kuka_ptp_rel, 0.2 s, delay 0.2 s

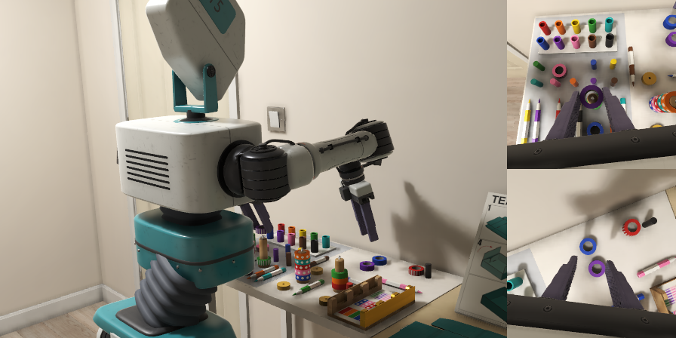R joints 95 7 -109 64 -93 75 -92, 606 -72 99, 23 -14 -96, -51 -86 0, 52. L joints 83 43 -94 140 -130 96 -76, 398 156 125, 50 7 -87, 13 -99 0, 41. Torso joints 319. Base. Camera -676 -1018 618, 65 73 -20, 74 -67 -4

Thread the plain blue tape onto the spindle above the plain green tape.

R: PTP_REL {A1 -1.50, A2 -0.92, A3 -0.99, A4 -1.61, A5 -1.49, A6 -1.65, A7 -0.01}
L: PTP_REL {A1 -0.02, A2 0.09, A3 -0.02, A4 -0.01, A5 -0.03, A6 -0.09, A7 -0.06}
L: GRIP(37.4)
